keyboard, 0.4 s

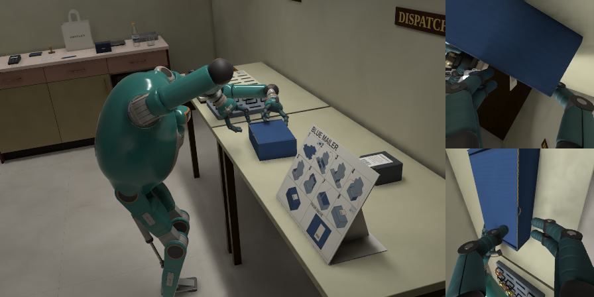R 27 754 1904, 58 80 15, -78 60 -17, 37, tips 0 -28 146, 12 27 146, -12 26 147. L 183 791 2009, -2 32 -95, 89 43 12, 84, tips 0 52 146, 12 -51 147, -12 -47 147. Base. Camera 879, -4 41 91, 100 9 0

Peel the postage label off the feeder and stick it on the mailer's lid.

R> d49 r29 s74 k2 e5 j6 x15 thumb 0 3 0 index 0 -3 0 middle 0 -4 0 L> a4 r40 w62 i9 e3 l17 x19 thumb 0 1 0 index 0 14 0 middle 0 13 0
